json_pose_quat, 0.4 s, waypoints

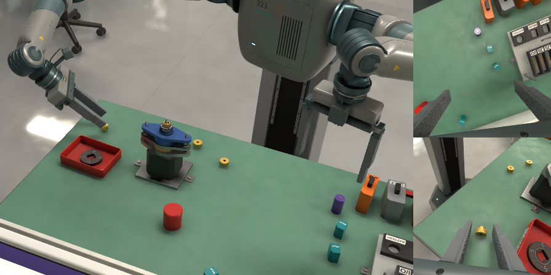R 550 -295 45, -46 53 -71, 76 65 0, 42. L 582 370 265, 0 0 -100, 0 100 0, 128. Camera 1545 633 1051, -68 -40 -62, -56 83 8
{"right": {"position": [0.550, -0.295, 0.045], "rotation": [0.345, -0.385, -0.841, -0.158], "gripper": 0.042}, "left": {"position": [0.582, 0.370, 0.265], "rotation": [0.002, 0.000, 1.000, -0.001], "gripper": 0.128}}

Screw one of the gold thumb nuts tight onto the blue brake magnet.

{"right": {"position": [0.550, -0.295, 0.019], "rotation": [0.347, -0.385, -0.841, -0.157]}}
